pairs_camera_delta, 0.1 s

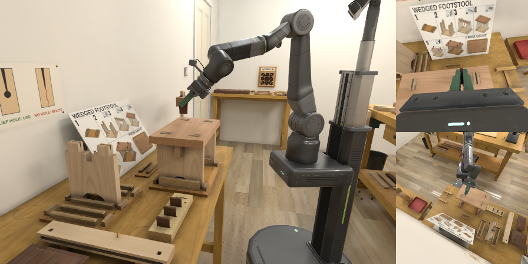R -63 -116 987, -68 63 37, 27 -26 93, 6. Base. Camera 441, 1 -96 -27

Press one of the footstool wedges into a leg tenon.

position x=+4 y=+3 z=+38 rotation rx=+0.0 ry=-0.4 rz=-0.2 grip=-6
